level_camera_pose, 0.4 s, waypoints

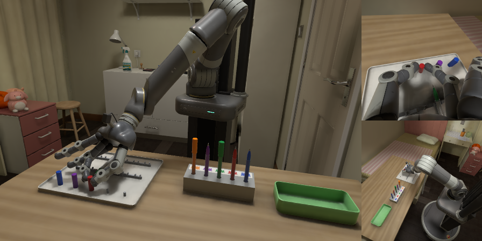R -234 361 578, -41 59 -69, -88 -4 48, 11, tips 0 -18 176, 30 122 160, 0 16 179, -30 123 158. Camera 406, 1 32 95, 100 -2 0
R442590394459559431412496548011t500500500i500500500m500500500r500500500

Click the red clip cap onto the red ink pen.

R442590394459559431412496548000t500510496i500495503m500483492r500494505
